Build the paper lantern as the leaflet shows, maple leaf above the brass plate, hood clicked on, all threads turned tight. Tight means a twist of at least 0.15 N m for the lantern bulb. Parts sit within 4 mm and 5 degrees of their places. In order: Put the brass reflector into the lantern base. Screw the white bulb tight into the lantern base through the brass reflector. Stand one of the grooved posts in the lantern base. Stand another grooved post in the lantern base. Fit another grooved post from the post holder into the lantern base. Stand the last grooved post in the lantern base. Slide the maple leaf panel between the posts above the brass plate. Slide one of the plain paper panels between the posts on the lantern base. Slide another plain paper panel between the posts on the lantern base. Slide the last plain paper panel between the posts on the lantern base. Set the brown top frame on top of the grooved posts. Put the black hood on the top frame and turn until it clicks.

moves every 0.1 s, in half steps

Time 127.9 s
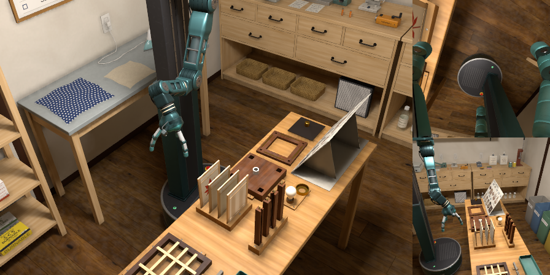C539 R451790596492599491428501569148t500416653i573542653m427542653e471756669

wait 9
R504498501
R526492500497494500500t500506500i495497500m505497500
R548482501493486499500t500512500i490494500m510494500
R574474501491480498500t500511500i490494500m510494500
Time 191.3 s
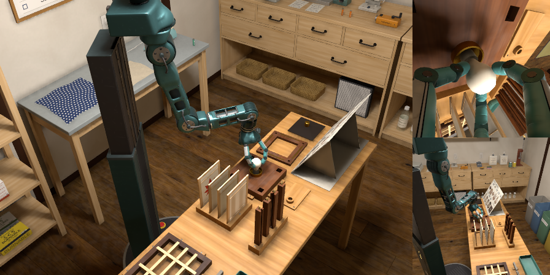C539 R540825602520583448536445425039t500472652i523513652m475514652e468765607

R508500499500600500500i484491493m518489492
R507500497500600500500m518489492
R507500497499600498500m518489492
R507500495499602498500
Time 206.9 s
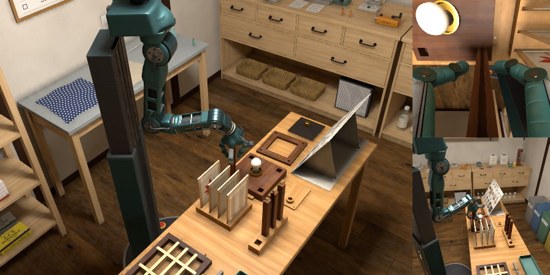C539 R514813599500600501406500465042t500470652i526515653m475514653e434765608

hold
hold
R500488500
R500464500
R502442499
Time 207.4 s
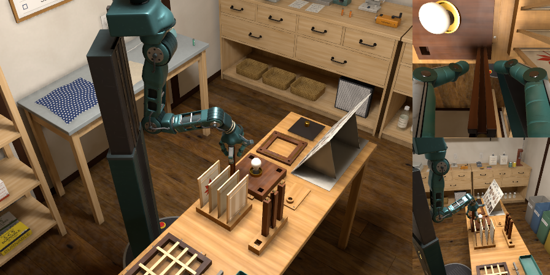C539 R514809599500600501407500465043t500471652i526515653m475515653e435766607

R500430500
R500426500
R500424500
R502424495503502503500
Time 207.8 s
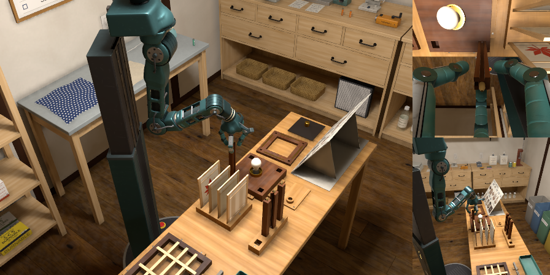C539 R514794599500600501406500465043t500471652i526515653m475515653e441766606

R506426483507506508500
R515432456510512509500
R526444423509518505500
R535460398505522502500
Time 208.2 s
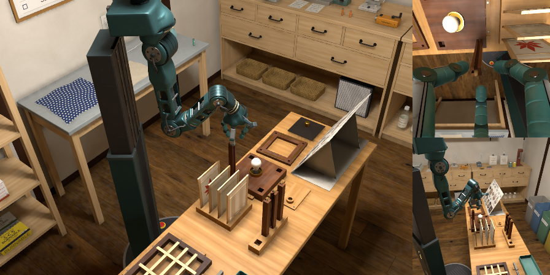C539 R517779590497600507404499473043t500471652i526515653m475515653e458767600

R539474386502522499500
R539484381499522498500
R537490382497520497500
R539494381495520498500
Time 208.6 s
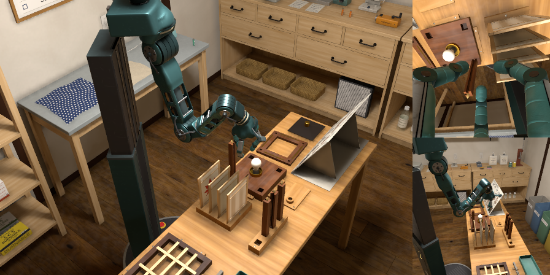C539 R525775565499600509401500488043t500471652i526515653m475515653e471763588

R541496381493518498500
R542500383493518498500
R541504381493518498500
R539512386492518501500
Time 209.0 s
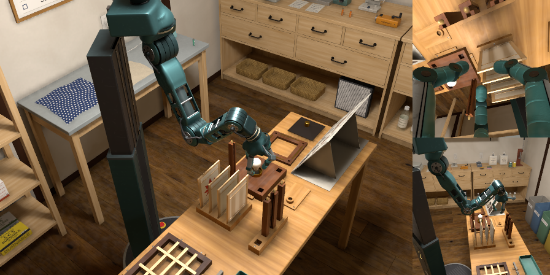C539 R534775540500600505400500502043t500471652i526515653m475515653e479757575

R536520394492518501500
R529528411493518498500
R523536433493516498500
R514538460494510500500
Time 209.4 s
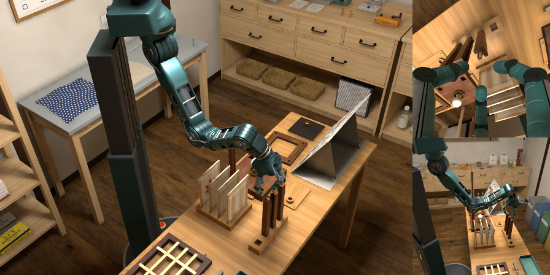C539 R540780520500600502401500515043t500471652i526515653m475515653e484751566

R507532484
R504520499
R501510502
hold
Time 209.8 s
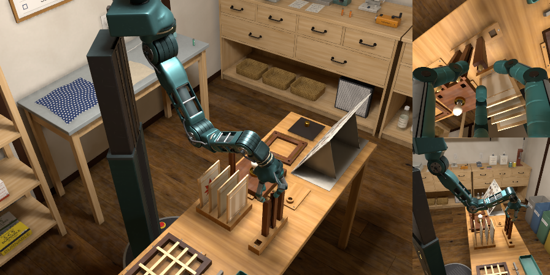C539 R541784518500600501401500516043t500471652i526515653m475515653e483752567

hold
hold
R501510504500502500500
R503520503
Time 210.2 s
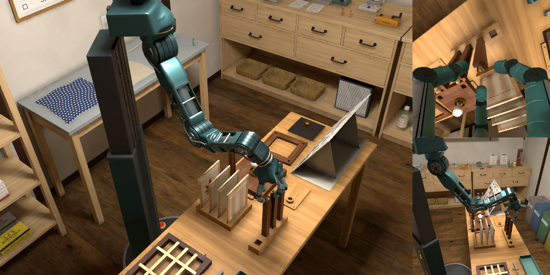C539 R541786518500600500401500517043t500471652i526515653m475515653e483752567

R501534504
R501548502
R500566500
R500578500
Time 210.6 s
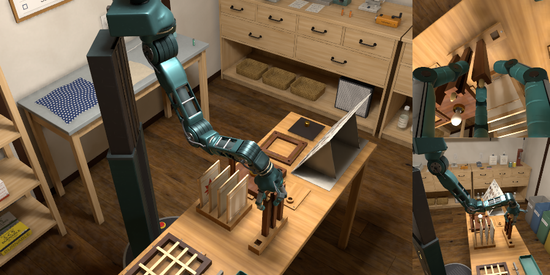C539 R541798518500600500401499517043t500471652i526515653m475515653e482754569

R500580500499500498500
R500570500
R500554500
R499538503
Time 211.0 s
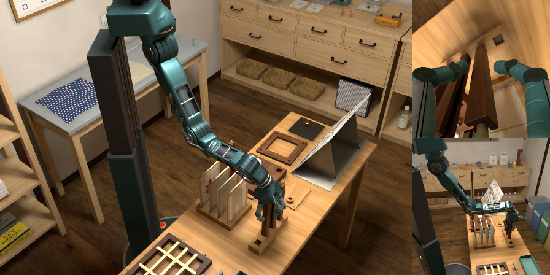C539 R541812518500600500401500517043t500471652i526515653m475515653e480755571

R500524500
R500518500
hold
hold
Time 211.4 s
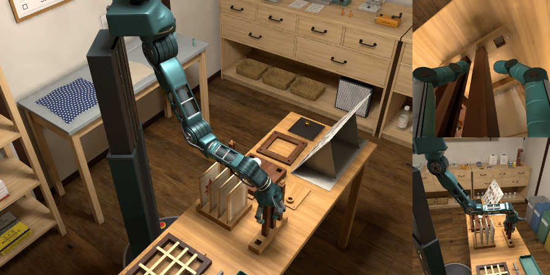C539 R541814518501600500401501517043t500471652i526515653m475515653e480755571

Rt500503500i497498500m503498500
Rt500505500i495497500m505497500
Rt500505500
Rt500505500i495497500m505497500
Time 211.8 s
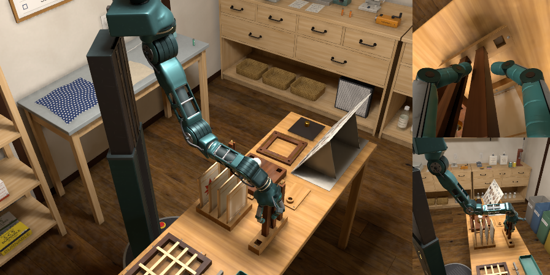C539 R542814518501600500401501517033t500475652i521512653m479512653e480755571

Rt500505500i495497500m505497500
Rt500505500i495497500m505497500
Rt500505500i495497500m501500500
Rt500503500i495497500
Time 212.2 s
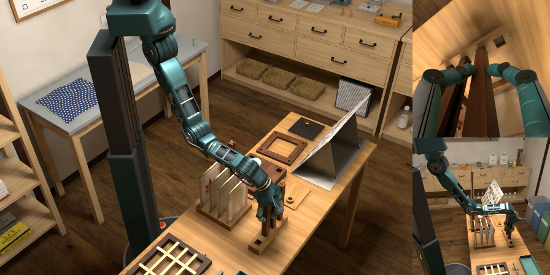C539 R541814518501600500401501517024t500480653i516509653m481511653e480755571

Rt500500499i498499500
Rt500504498i496498497m507496497
Rt500507497i492496495m512493495
Rt500510496i489494493m514492493
R499500503i489494495m513492494
R500476500
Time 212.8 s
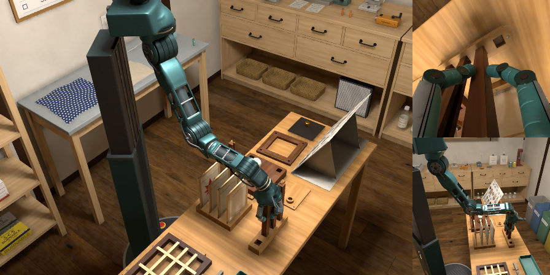C539 R541814519500600500401500517021t500481652i515508652m483510653e480755571

R497446499t500507497i492496496m511494495
R489422494503500497500t500506498i494497497m509495496
R475410497506496493500t500507497i493496496
R465404520505484491500t500508497i492496496m510493495
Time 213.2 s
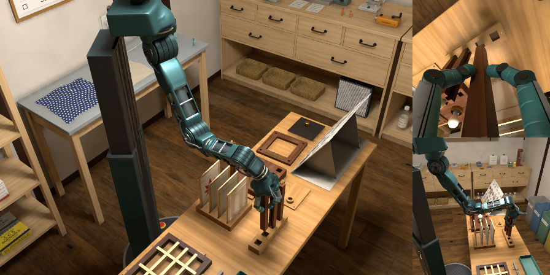C539 R538797518504600502401504515021t500481652i515508652m483510653e479755570

R466406554503470492500t500509496i491495495m511493494
R486430589501456497500i490495495m512492494
R511458616500448500500t500509496m512492494
R535482626501444502500m512492494
